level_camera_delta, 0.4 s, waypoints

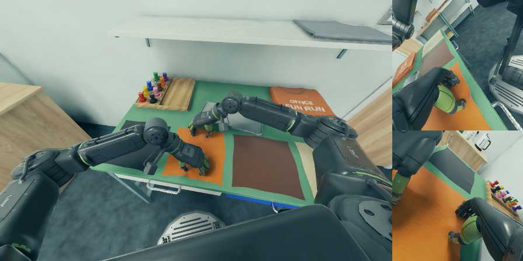R 22 485 382, 0 100 1, -98 0 21, 50, tips 15 16 124, 21 80 125, 4 82 125, -12 80 122, -27 82 109. L -14 485 206, 1 100 0, -98 1 20, 45, tips 15 -21 124, 21 -80 125, 4 -81 125, -12 -80 121, -28 -81 109. Base. Head -12 50. Camera 500, 0 77 64, 100 0 0

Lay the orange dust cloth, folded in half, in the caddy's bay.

R500504500500500500473t501516498i500490498m500491499r499492500l500493500 L499504500500500501479t501490499i500513499m500510500r500510500l500508500 B500500500
